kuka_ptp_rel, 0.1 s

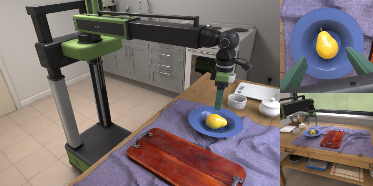R joints 2 337 0 -90 -18, 906 -28 147, 0 0 -100, 27 -96 0, 85. Torso joints 763. Camera 1138 -790 614, -58 66 -48, 77 63 -6

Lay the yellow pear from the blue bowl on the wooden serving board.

SET_torso({t1 -10.0})
